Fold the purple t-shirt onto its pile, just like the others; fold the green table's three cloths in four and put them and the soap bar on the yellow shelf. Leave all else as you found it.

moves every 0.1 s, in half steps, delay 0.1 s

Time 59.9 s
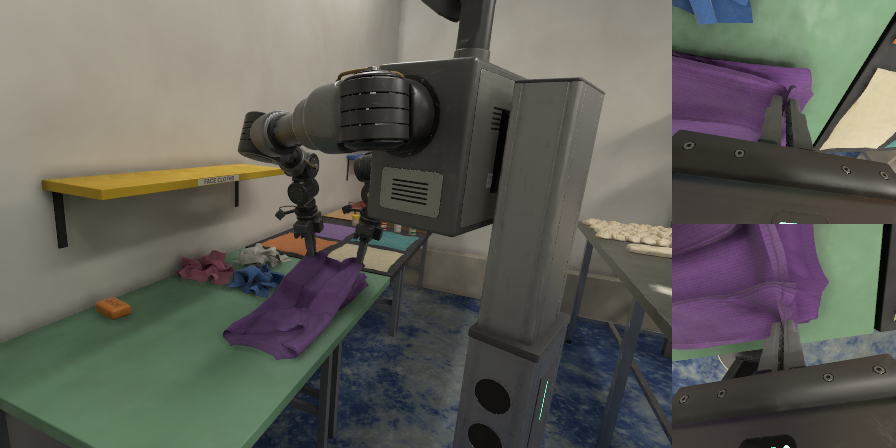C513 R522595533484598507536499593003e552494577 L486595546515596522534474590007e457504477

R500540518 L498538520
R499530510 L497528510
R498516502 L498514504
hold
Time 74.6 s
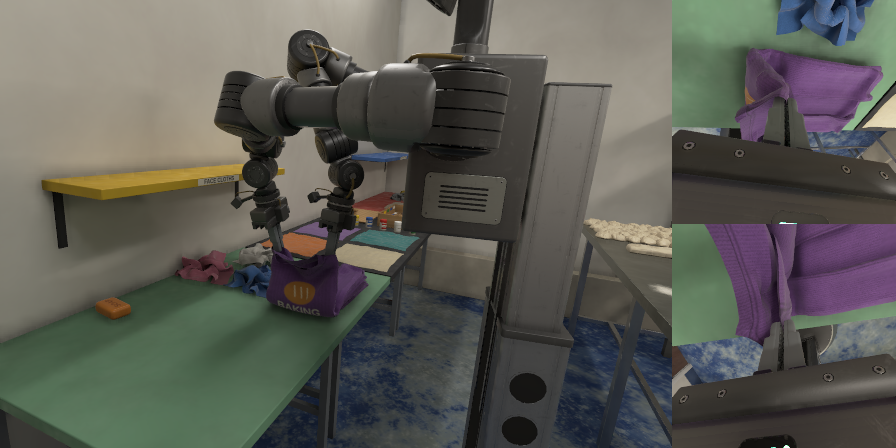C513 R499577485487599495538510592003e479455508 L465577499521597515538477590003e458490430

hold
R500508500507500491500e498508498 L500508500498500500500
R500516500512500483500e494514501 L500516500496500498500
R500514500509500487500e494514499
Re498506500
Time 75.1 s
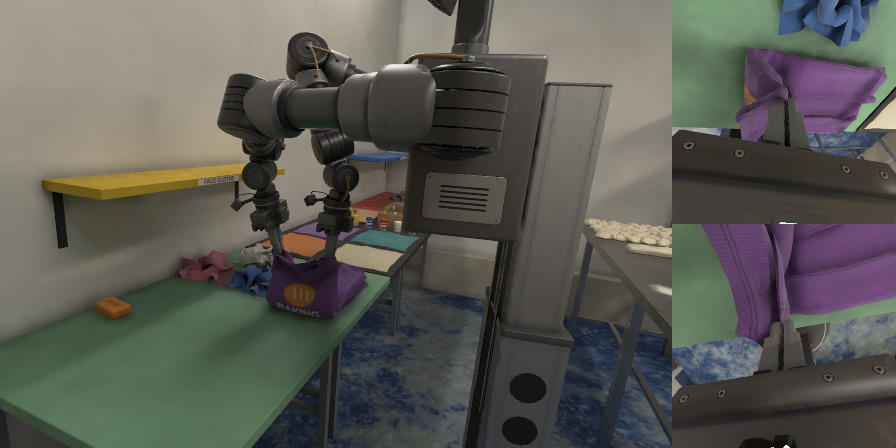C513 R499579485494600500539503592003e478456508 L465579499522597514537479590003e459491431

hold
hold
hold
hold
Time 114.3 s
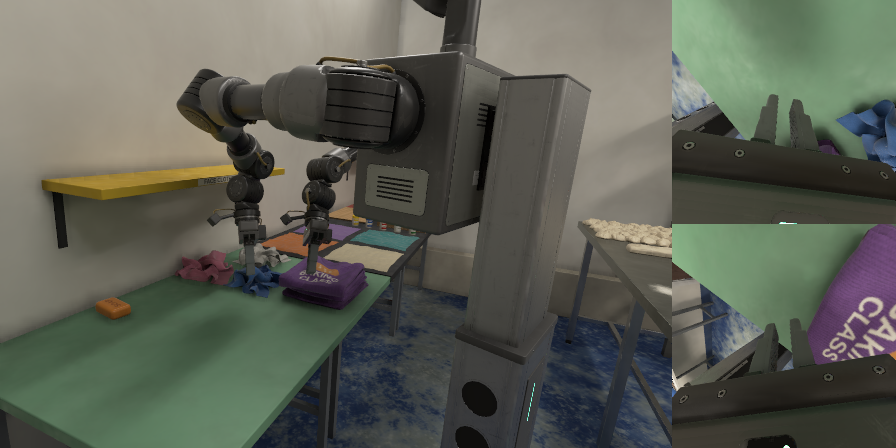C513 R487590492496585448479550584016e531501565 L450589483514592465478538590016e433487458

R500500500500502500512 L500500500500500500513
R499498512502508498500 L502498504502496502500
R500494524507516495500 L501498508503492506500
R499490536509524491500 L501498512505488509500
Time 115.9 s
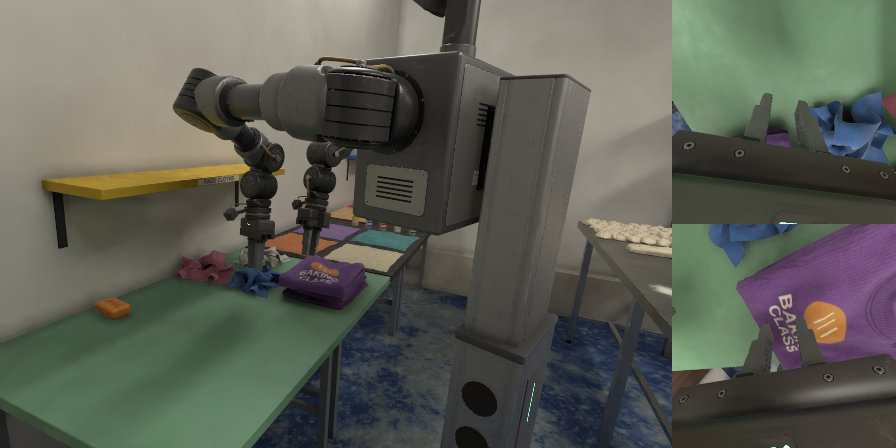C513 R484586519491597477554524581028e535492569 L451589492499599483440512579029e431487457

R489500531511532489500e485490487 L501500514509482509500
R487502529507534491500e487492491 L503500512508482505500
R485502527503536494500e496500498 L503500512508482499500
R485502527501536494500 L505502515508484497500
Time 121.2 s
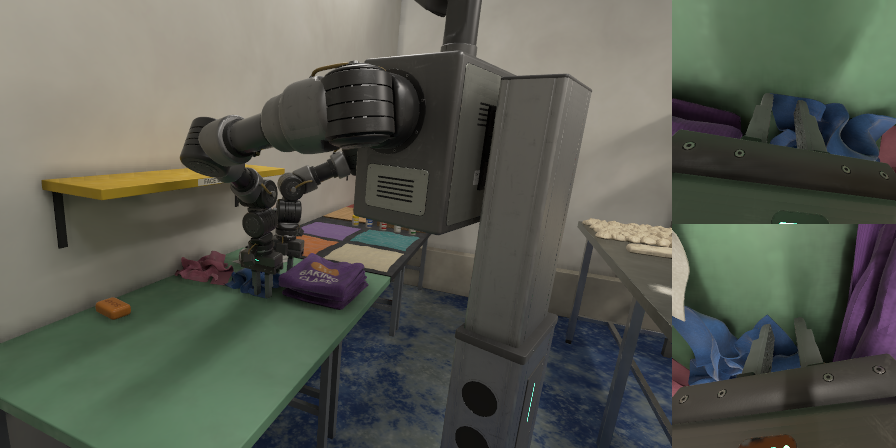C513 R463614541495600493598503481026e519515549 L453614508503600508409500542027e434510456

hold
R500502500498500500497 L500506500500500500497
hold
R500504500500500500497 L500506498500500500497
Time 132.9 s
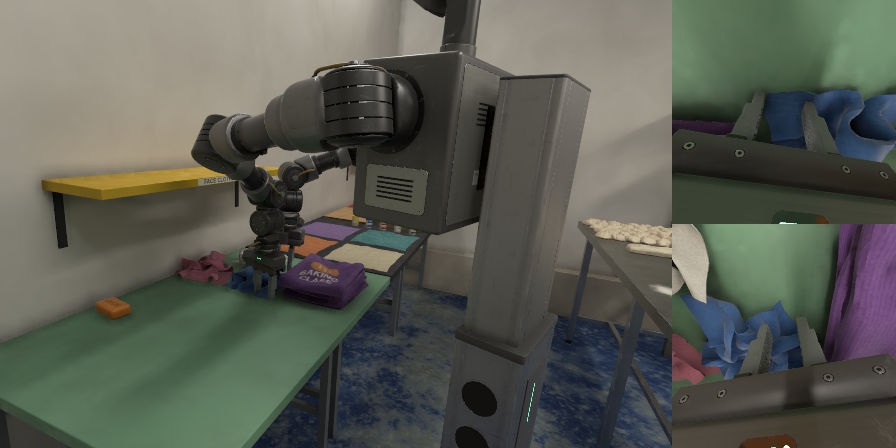C513 R463606541495600493598504481030e520508553 L454614508497600502420496560045e438508461

hold
hold
L500506500502500500492
hold
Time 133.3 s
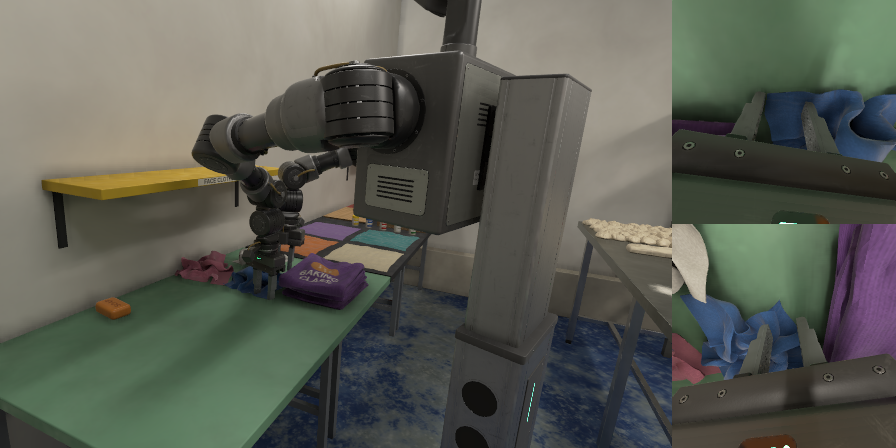C513 R463606541495600493598504481030e520508553 L454614508497600502420497560045e438509461

hold
hold
L498506502500500502500
hold
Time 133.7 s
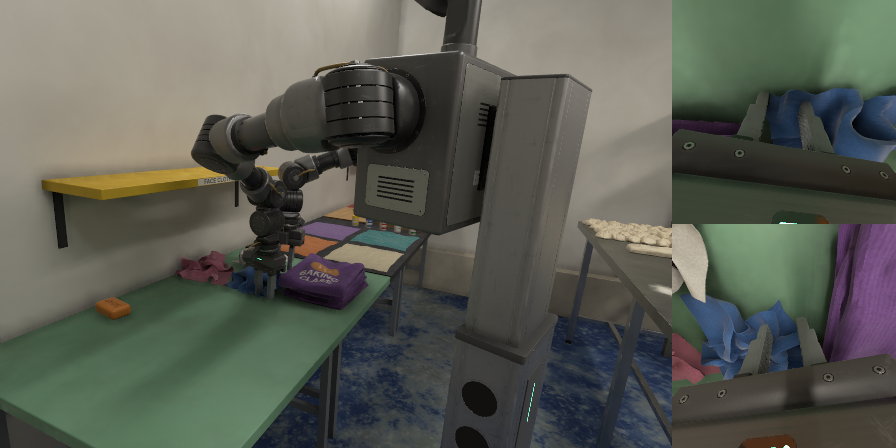C513 R463606541495600493598504481030e520508553 L454614508497600502420496560037e438509461

hold
L498506502502500500493
hold
hold
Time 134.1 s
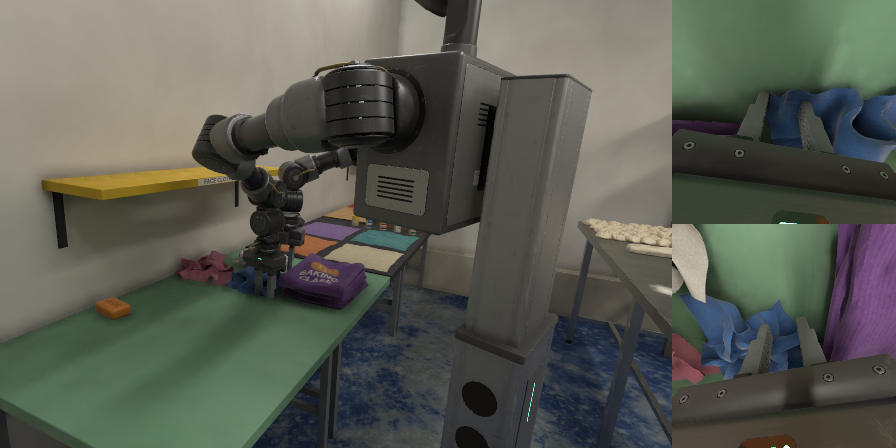C513 R463606541495600493598504481030e520508553 L454614508497600502420496560037e438509461

hold
hold
hold
L498504502500500500490
hold
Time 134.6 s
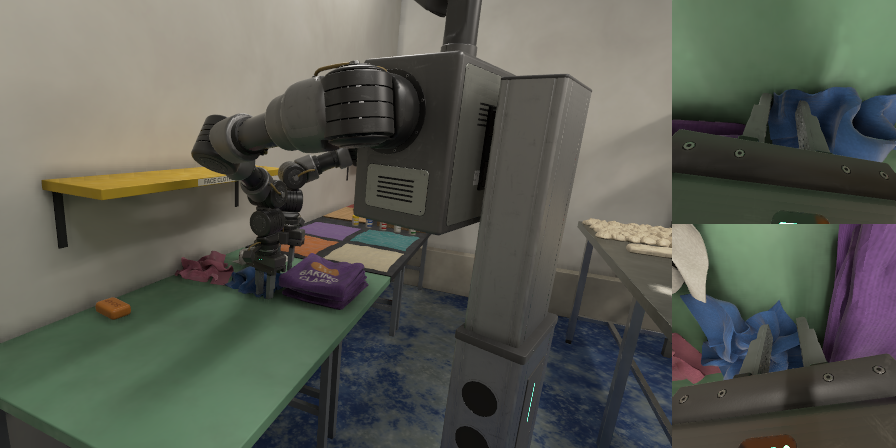C513 R463606541495600493598504481030e520508553 L454614508497600503420496560024e438509461

hold
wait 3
L500506500500500500490
L500506500500500500490
L500506500500500500490
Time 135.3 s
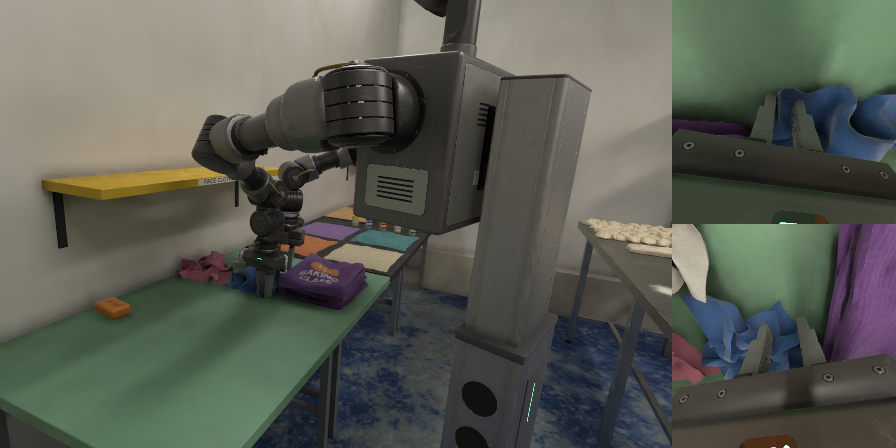C513 R463606541495600493598504481030e520508553 L454614508496600503420496560020e438509461

L500506498500500500493
L500506498500500498494
L500506498
hold
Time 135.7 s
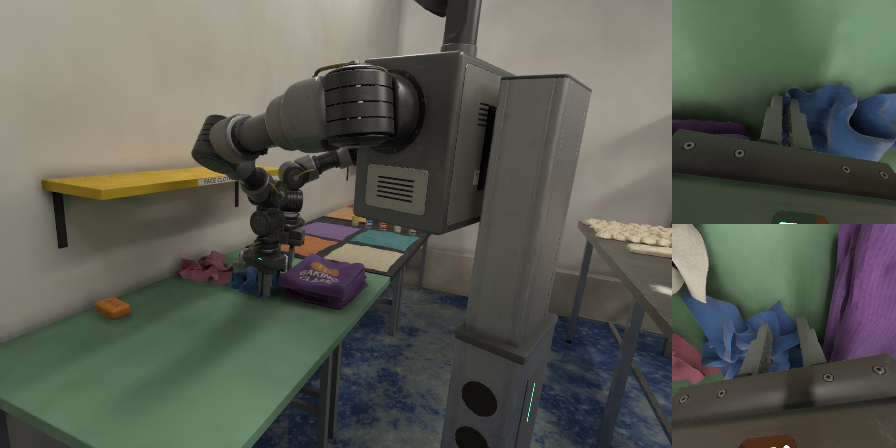C513 R463606541495600493598504481030e521508553 L454614508497600503420496560006e438509461

hold
hold
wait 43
R500496502 L498494496e498488502
R502490502 L497482492
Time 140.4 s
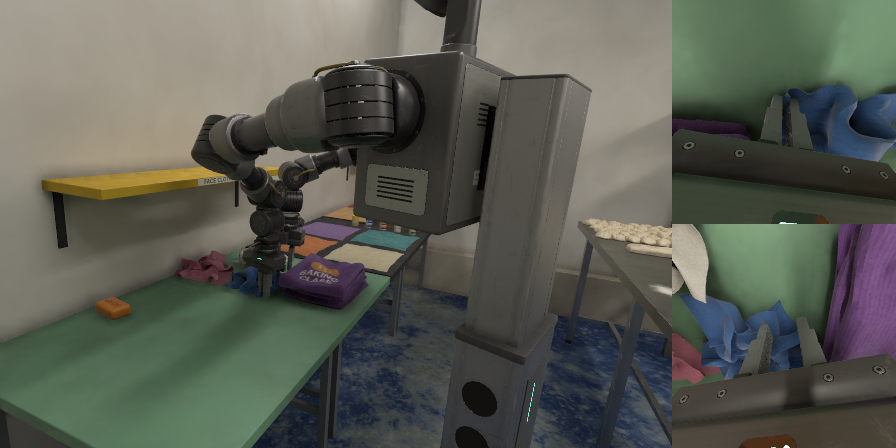C513 R463606541495600493598504481030e521508553 L454614508497600503420496560006e438509461

R502484502 L492472483500496500495
R502482502 L489472469498492498500
R500486500 L484478458498490498500
R500490500 L480490454498490498500
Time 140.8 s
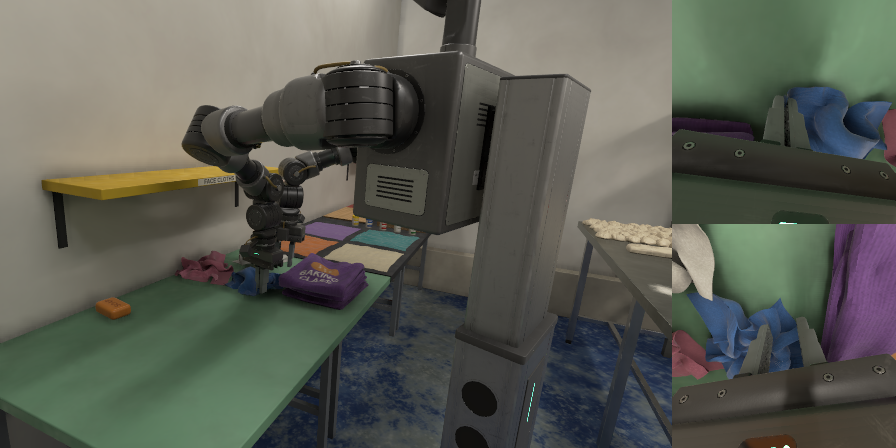C513 R463602541495600493598504481030e521506554 L452609504498600502418497557003e434504458

R500492500 L479496452498492498500
R500494502 L479496452498492498500
R500494500 L478496454498492498500
R500494500 L478496454498494498500
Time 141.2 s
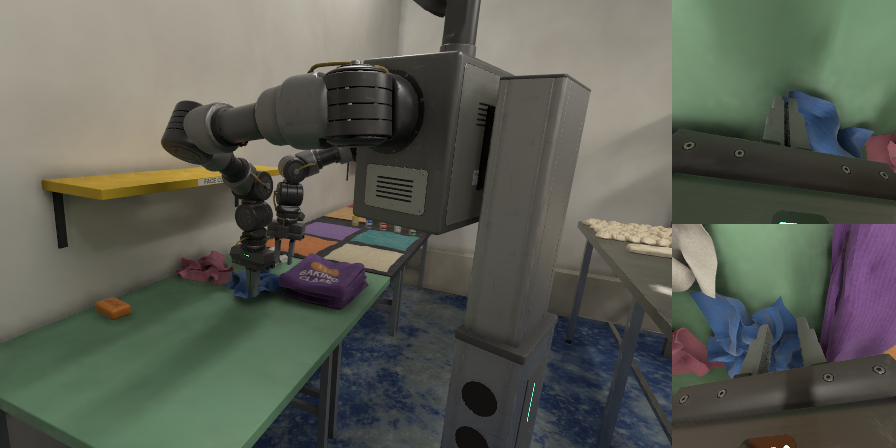C513 R463601541495600493598504481030e521505554 L448608494499600501414498551003e427503450

R500494500 L481496452498494498500e475488463
R500494500 L480498454498494500500
L484498462498494500500
R500496498 L489500473
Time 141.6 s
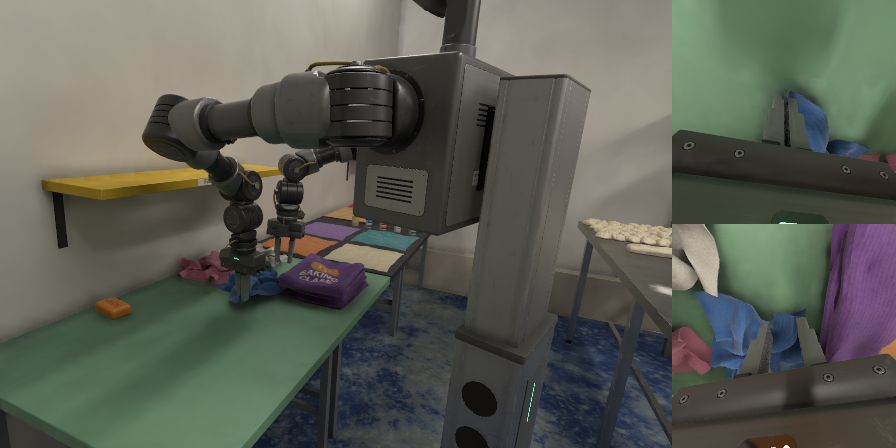C513 R463600542495600493598504481030e521504555 L444607484499600500412500548003e422501442

L493500485
hold
hold
hold
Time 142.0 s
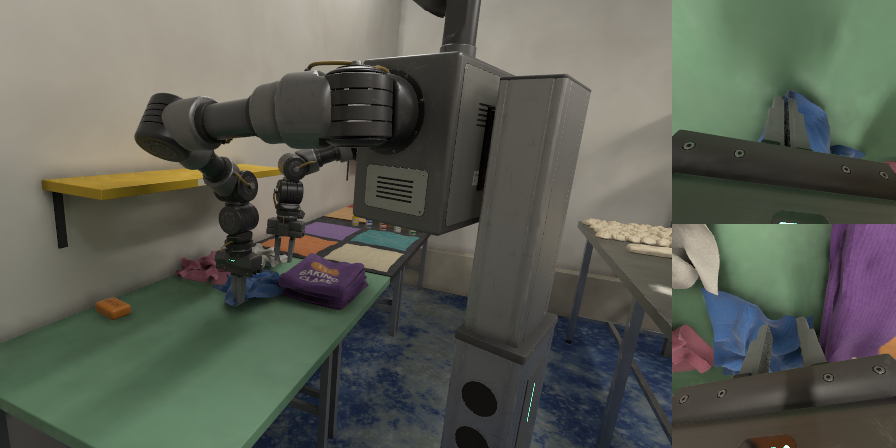C513 R463599541495600493598504481030e521504555 L442607481500600500412500547003e420501438

hold
hold
hold
R507496495500508498514 L498500500
R513494489500516498500 L496500502
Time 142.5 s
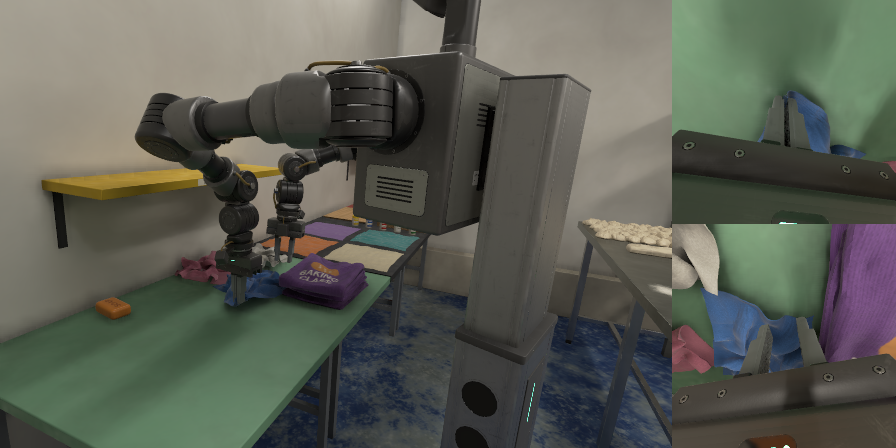C513 R463599541495600493598504481030e521504555 L442607481500600500412500547003e420501438

R522490484500522498500 L492500501
R526490478500524496500 L492498501
R526488476500528496500 L490498501
R525488474500528496500 L490500503
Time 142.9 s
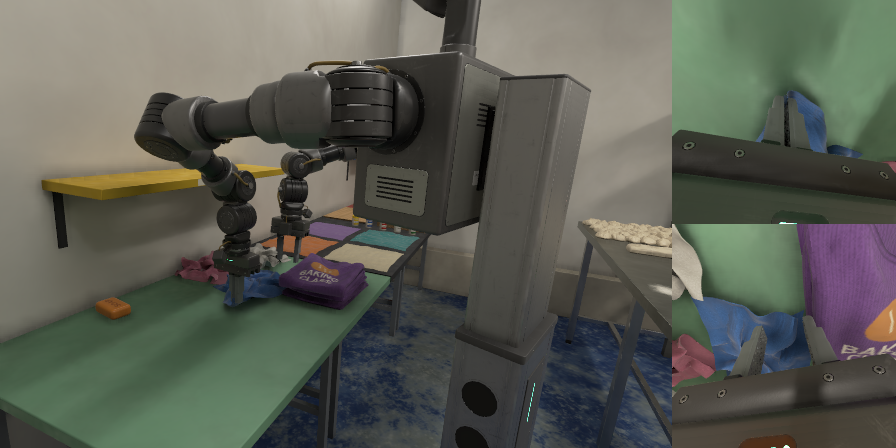C513 R468597538496600494594502466044e524504557 L441607482500600500412500547003e420501438

R526488476500528496500 L490500503
R524488478500526496500 L490500501
R522490482500522496500 L492500501
R515492485500516498500 L494500501
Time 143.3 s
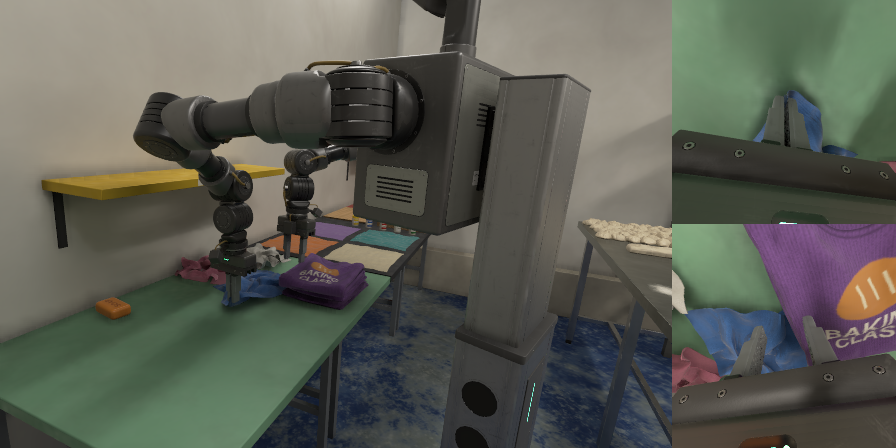C513 R473595533497600495585500448044e526504559 L439607482500600500412500547003e420501438

R507496493500508498500
R502498498
hold
hold
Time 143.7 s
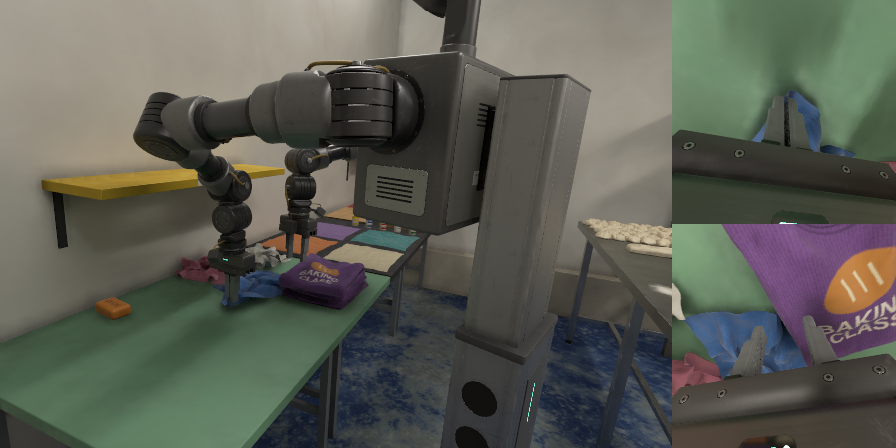C513 R474594531498600495582499443044e526504560 L438607482500600500412500547003e420501438

B500500504
B500500517
B500500535
R496500496 L496500496 B500500550
L497500494502498498500 B500500560
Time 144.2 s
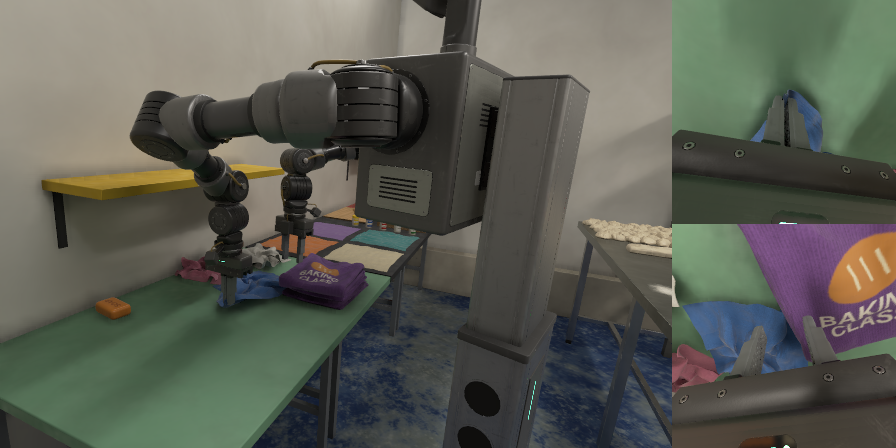C513 R470594527498600495585499447044e520504558 L436607476500600499409500542003e420501431

L499500494 B500500566
B500500565
B500500557
B500500545
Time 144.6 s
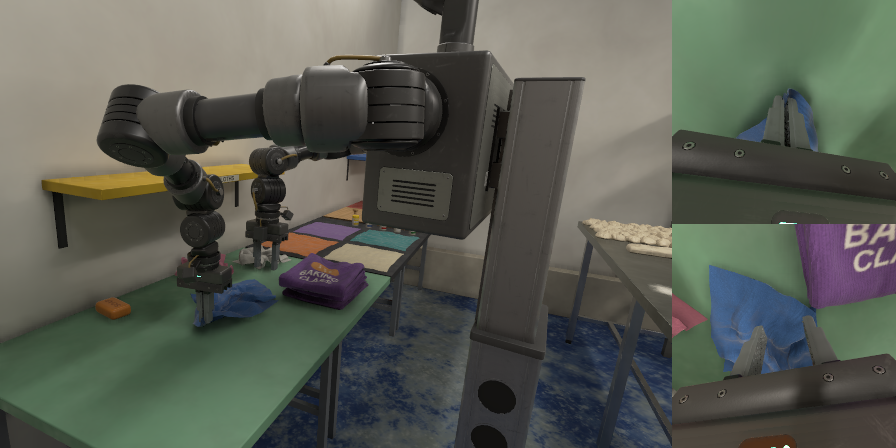C513 R453594507499600495593499465044e497504547 L430608451500600500403500524003e423501403

B500500530
R502500502 L502500504 B500500512
R502500504 L501500506
hold
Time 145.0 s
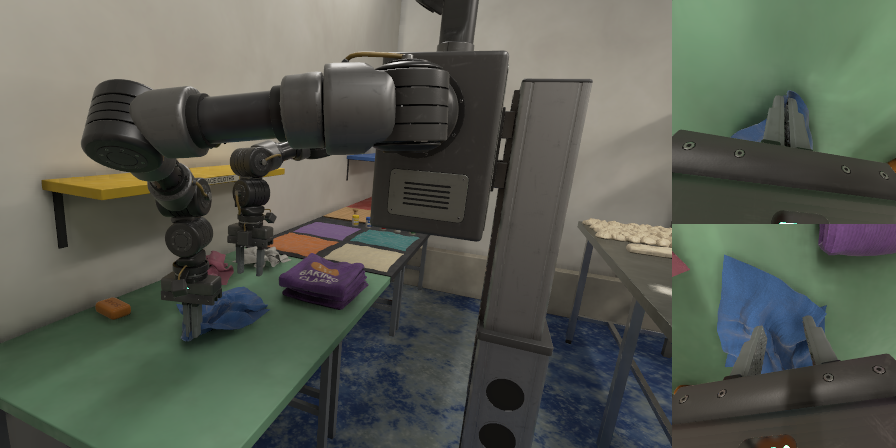C513 R446594496500600495597499474044e486504541 L429608438500600501401500514003e427501389

R502500502
hold
hold
hold
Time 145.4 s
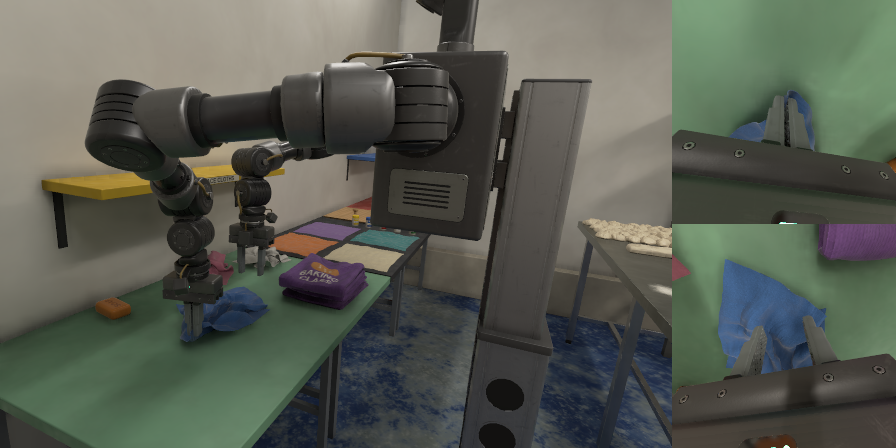C513 R447594497500600495596499474044e487505541 L429607439500600500401500515003e426501390

hold
R509506491500502500500e496494496
R520512478502504500500e493492489
R530520465502506500500e492502483
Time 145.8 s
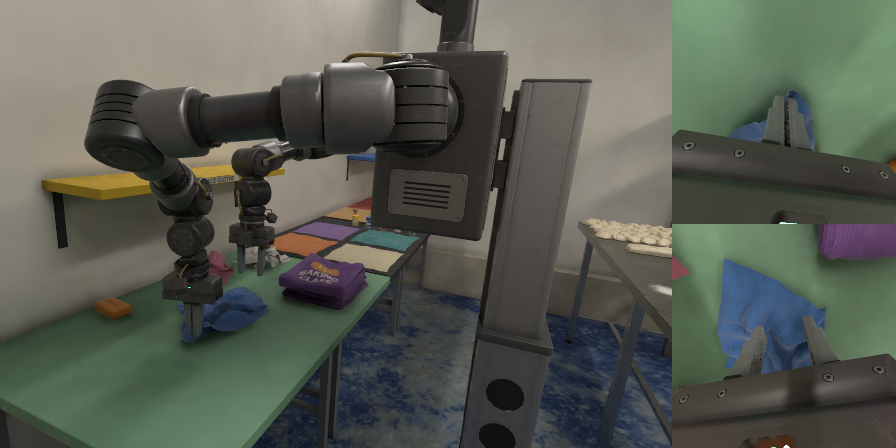C513 R447595497500600495596499473044e486504541 L429608439500600500401500515003e426501390

R534524459502508500500e496518483
R538526457504510498500
R538526459504510498500
R538528457502508500500
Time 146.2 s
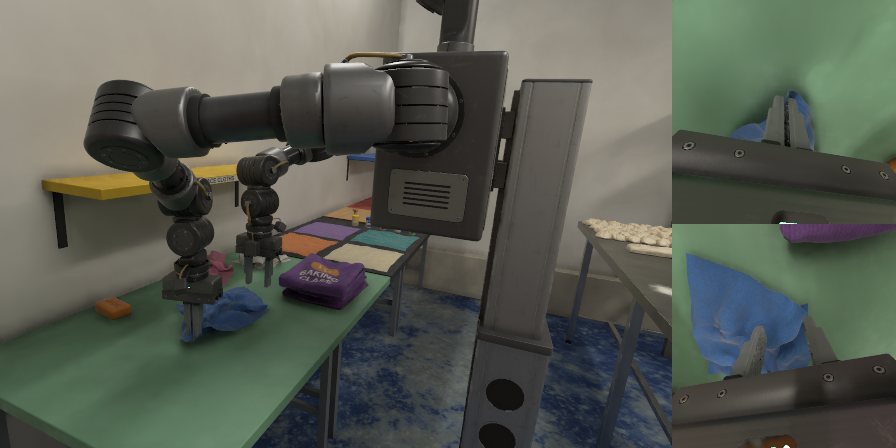C513 R454599489500600497595499468044e485507537 L429608439500600500401500515003e426501390

R534526459502508500500e493514473
R530520465502506498500e489500471
R523512474502504500500e490498475
R513508485502502500500
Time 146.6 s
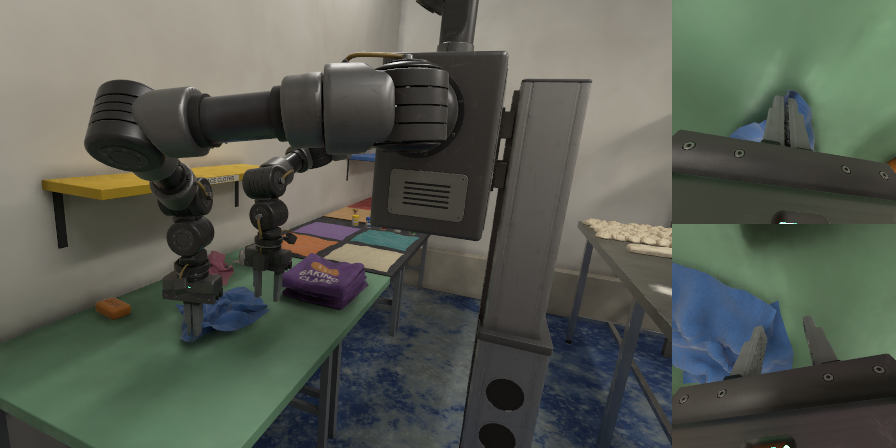C513 R461605481500600499593500462044e483510531 L429607439500600500401500515003e426501390

hold
R500500502
hold
hold
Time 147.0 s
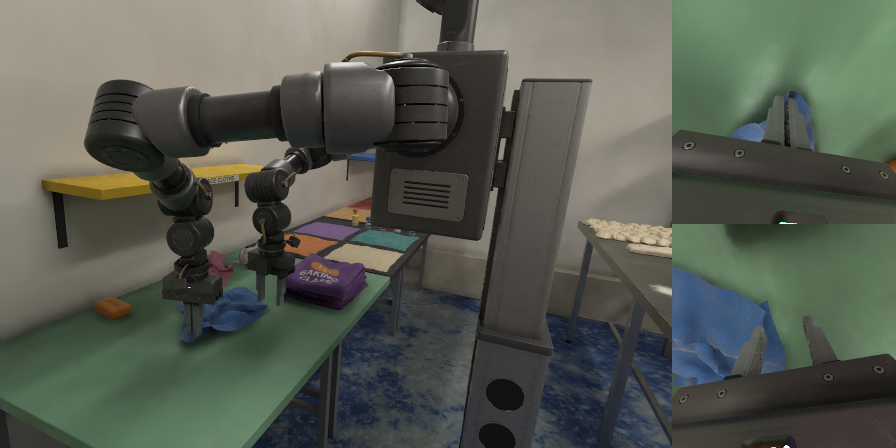C513 R463606479500600500592500461044e483510529 L429608439500600500401500514003e426501390

R499512492
R497526486
R498534482
R498532484
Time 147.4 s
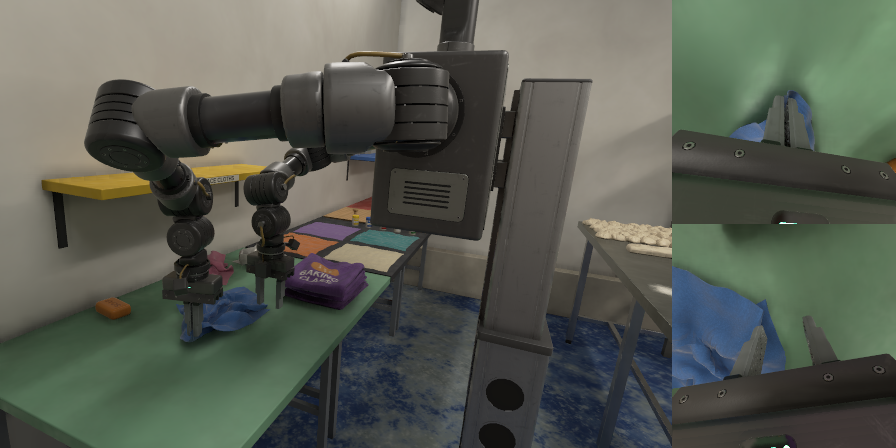C513 R463608478500600500592500462044e483512528 L429608439500600500401500515003e426501390

R499526490
R500518496
R502512500
R502508500
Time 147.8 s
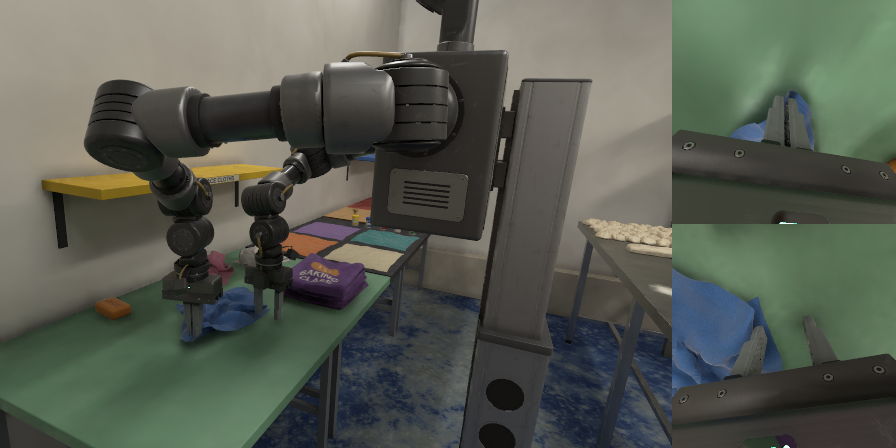C513 R462614475500600500592500462044e483516525 L429608439500600500401500515003e426501390

hold
hold
R506502497
R515502493
